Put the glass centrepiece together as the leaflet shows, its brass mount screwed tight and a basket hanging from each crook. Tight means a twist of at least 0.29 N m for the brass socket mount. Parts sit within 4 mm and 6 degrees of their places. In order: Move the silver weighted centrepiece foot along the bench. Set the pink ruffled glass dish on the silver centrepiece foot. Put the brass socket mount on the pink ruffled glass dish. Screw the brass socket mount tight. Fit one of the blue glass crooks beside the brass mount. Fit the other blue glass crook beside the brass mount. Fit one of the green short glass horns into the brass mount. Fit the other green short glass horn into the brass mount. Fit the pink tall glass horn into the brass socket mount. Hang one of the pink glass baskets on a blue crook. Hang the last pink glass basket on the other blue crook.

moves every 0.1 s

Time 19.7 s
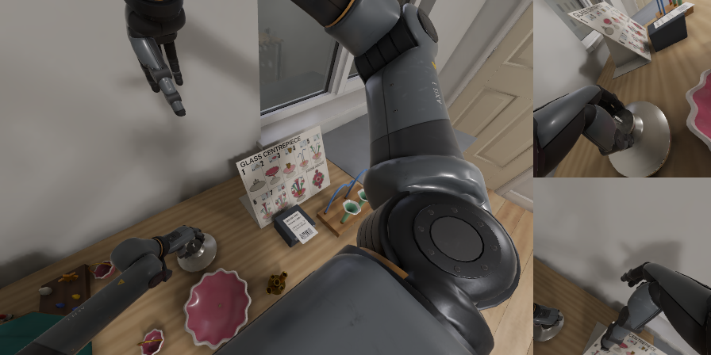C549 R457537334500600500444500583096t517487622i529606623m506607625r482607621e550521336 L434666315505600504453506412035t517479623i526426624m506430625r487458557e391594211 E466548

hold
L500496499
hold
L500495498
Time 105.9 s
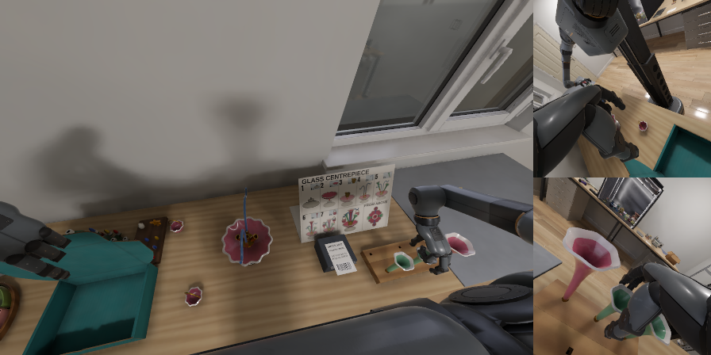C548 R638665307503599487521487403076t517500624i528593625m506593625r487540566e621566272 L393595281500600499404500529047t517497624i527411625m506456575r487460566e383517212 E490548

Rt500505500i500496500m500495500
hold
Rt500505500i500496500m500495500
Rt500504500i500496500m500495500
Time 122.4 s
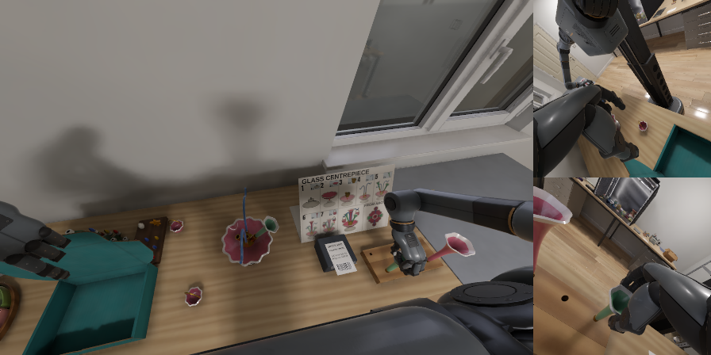C548 R616665302503599487521487403041t517515623i526576625m506570625r487540566e621561274 L393595281500600499404500529047t517497624i527411625m506456575r487460566e383516212 E490548

Rt501521497i499491499m500493497r500500497
R500498500t501519497i499491499m500491497
R500489499t500513498m500490497r500500497
R500478499t500509499i499492499m500491498r500500497
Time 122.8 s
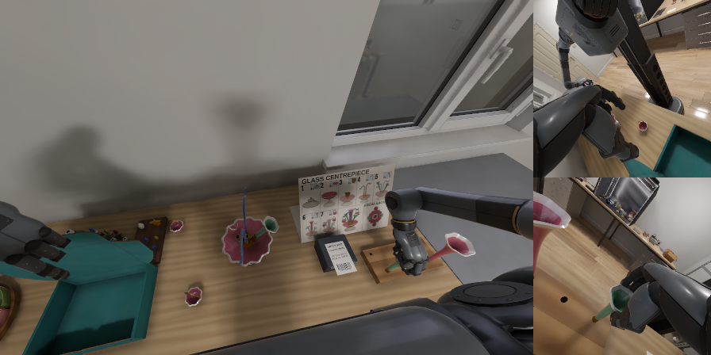C548 R616661302503599487521487403035t517520623i526575624m506570624r487540563e621559273 L393595281500600499404500529047t517497624i527411625m506456575r487460566e383516212 E490548

R500474500
R500477500t501511499r500500497
R500486500t501514498i499492499m500491497
R500495500t501516497i499491498m500490496r500501497
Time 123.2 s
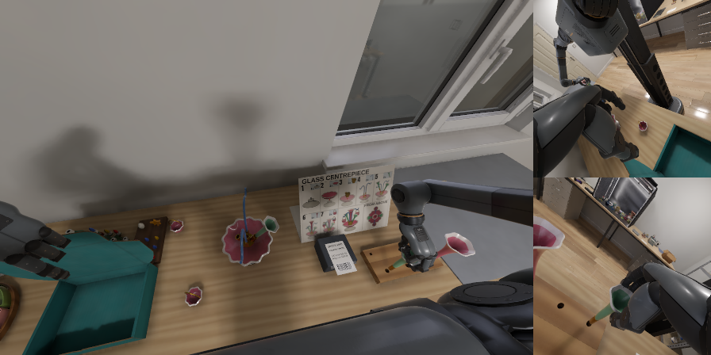C548 R616653302503599488521487403035t517519623i526574624m506569625r487540559e622552272 L393595281500600499404500529047t517497624i527411625m506456575r487460566e383516212 E490548

Rt501517497
Rr500501498
R500498500r500501498
R500488499
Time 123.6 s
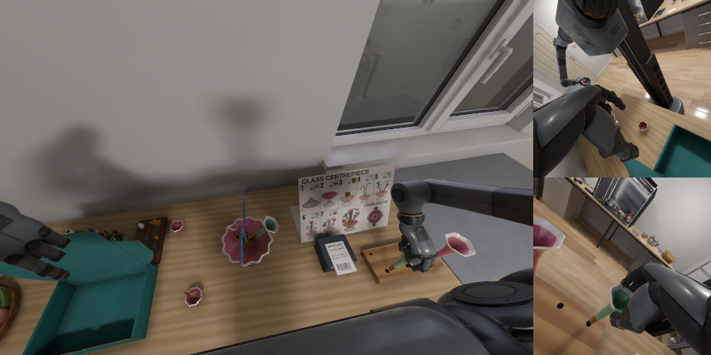C548 R616653302503599487522487403034t517520623i526574624m506569624r487542557e622552271 L393595281500600499404500529047t517497624i527411625m506456575r487460566e383516212 E490548

R500475500500501500500
R499458500501503500500
R497446500502505500500
R491441500502508500500
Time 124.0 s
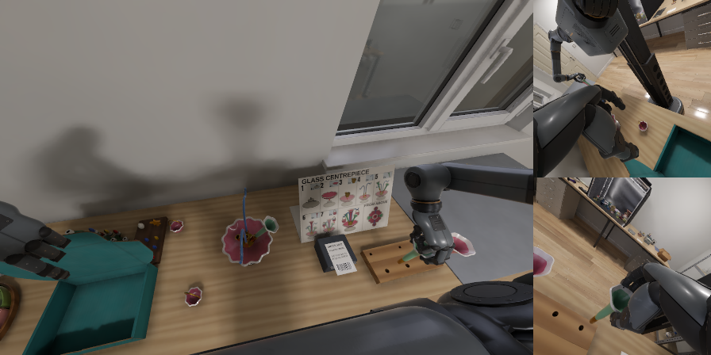C548 R615633302502599490516489402034t517520623i526574624m506569624r487542556e622539267 L393595281500600499404500529047t517497624i527411625m506456575r487460566e383516212 E490548

R483441502503510500500
R472448504504512499500
R461456505504514499500
R452465507504514499500
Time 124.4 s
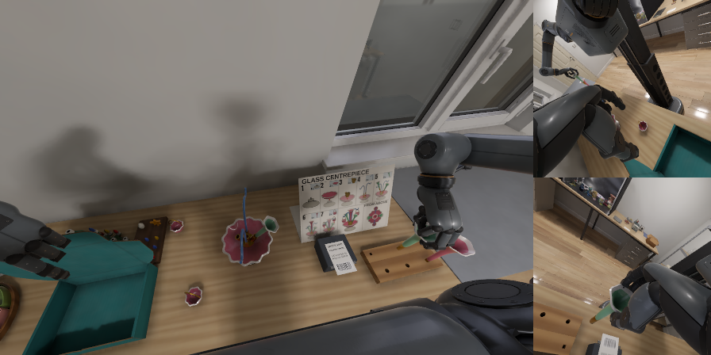C548 R601612305503600496497496400034t517520623i526574624m506569624r487542556e619524262 L393595281500600499404500529047t517497624i527411625m506456575r487460566e383517212 E490548

R445471508503514498500
R440478509503513498500
R439483510503512498500
R437486510503512499500
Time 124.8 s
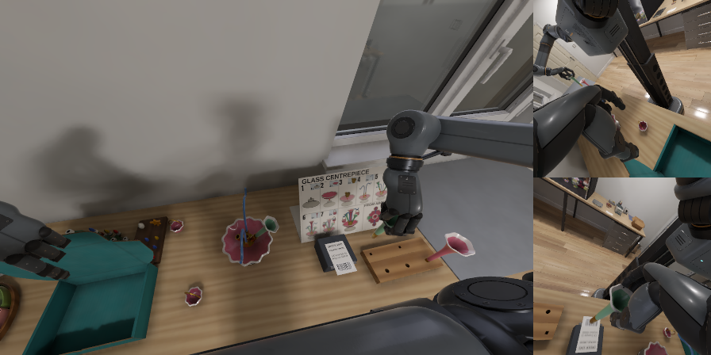C548 R575602309507600500479502402034t517520623i526574624m506569624r487542556e620529266 L393595281500600499404500529047t517497624i527411625m506456575r487460566e383516212 E490548

R436489509503511499500e500535532
R436491510503511498500e493537540
R436492510503510498500e485540546
R435494510503510498500
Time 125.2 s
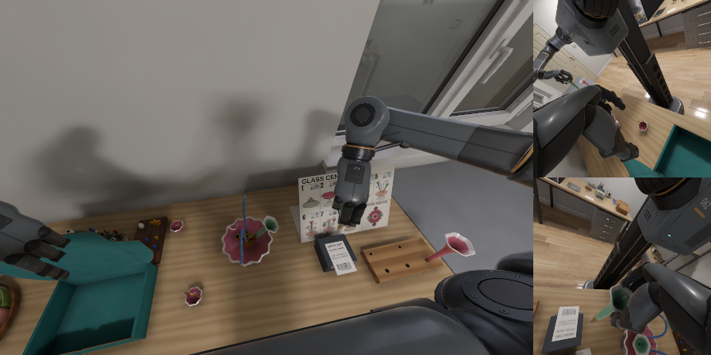C548 R548599313511599503463507407034t517520623i526574624m506569624r487542556e617546282 L393595281500600499404500529047t517497624i527411625m506456575r487460566e383517212 E490548

R435496510503510498500
R435497510503510498500
R435498510503510498500
R435499510503510498500
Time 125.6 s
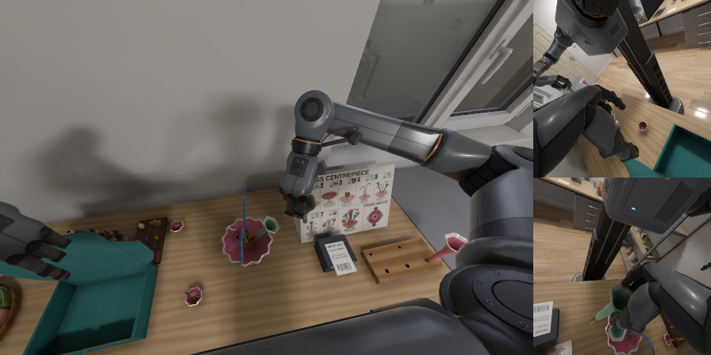C548 R520598317516599505450512414034t517520623i526574624m506569624r487542556e602558303 L393596281500600499404500529047t517497624i527411625m506456575r487460566e383517212 E490548

R435500509502511498500
R435502510503511498500
R436504510503510498500
R435505510503511497500
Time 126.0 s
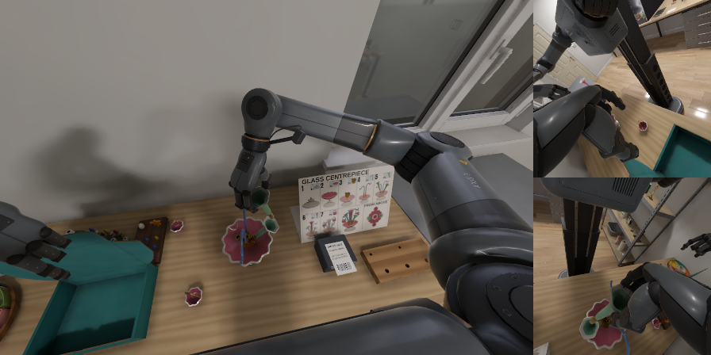C548 R492598321521598505438517424034t517520623i526574624m506569624r487542556e579561317 L393596281500600499404500529047t517497624i527411625m506456575r487460566e383517212 E490548

R435507510503512497500
R435510510503513497500
R437514510503513496500
R442519510503514496500
